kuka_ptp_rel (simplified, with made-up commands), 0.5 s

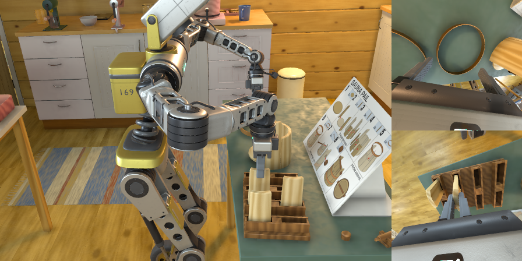R joints 111 71 -115 127 -90 85 -123, 342 -292 955, 0 -7 -100, 4 100 -7, 12. L joints 93 77 -113 105 -72 61 20, 385 315 883, 1 -39 -92, 2 -92 39, 110. Torso joints 421. Base. Camera 230 -1203 1581, -7 88 -47, 100 5 -4

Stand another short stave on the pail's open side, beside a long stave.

R: PTP_REL {A1 0.58, A2 -14.26, A3 4.44, A4 -0.14, A5 7.53, A6 -1.60, A7 41.37}
R: GRIP(0.0)
L: PTP_REL {A1 -0.10, A2 -0.06, A3 -0.06, A4 -0.03, A5 -0.04, A6 -0.15, A7 -0.01}
SET_torso({t1 1.0})
